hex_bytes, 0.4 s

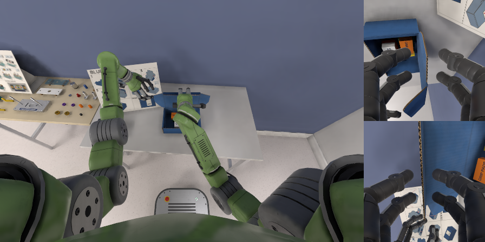R 10 523 468, -3 52 85, -1 85 -52, 24, tips 18 -22 147, 18 18 147, -18 19 147, -18 -20 147. L -184 569 541, 47 87 15, 0 -17 99, 35, tips 19 26 147, 18 -26 147, -18 -26 147, -18 26 147. Base. Head 0 58. Camera 793, 0 85 53, 100 0 0

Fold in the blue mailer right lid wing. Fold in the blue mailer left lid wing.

BA77527684EE6838B6B8580080080080080E7FF8008138008008008007F780680A800800800B8F800800800800800800800800800800800800800800800800800
